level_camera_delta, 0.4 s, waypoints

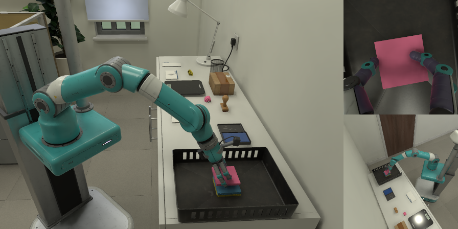R 182 599 598, 49 87 -8, -6 -6 -100, 59, tips 0 -41 122, 10 20 121, -10 45 123. Camera 1460, 1 54 84, 100 -1 0

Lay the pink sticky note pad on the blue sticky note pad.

R506523492499500499485t500515499i500499500m500479499
